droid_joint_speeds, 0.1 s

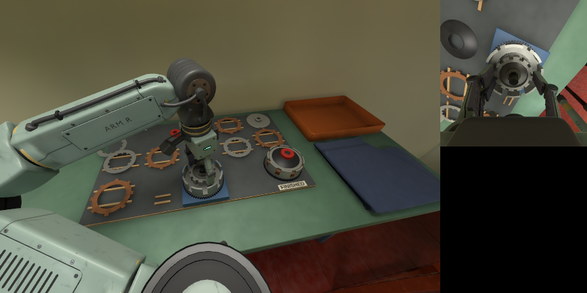R joints -68 104 61 134 -121 -100 -5, 520 -17 938, 0 0 -100, -92 -39 0, 73. Torso joints 582. Base. Camera 236 -15 1313, 69 -13 -71, -18 -98 0

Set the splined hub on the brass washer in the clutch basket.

[0.00, -0.03, 0.05, 0.03, 0.05, 0.02, -0.01, 0.47, -0.003, 0.000, 0.000, 0.00]
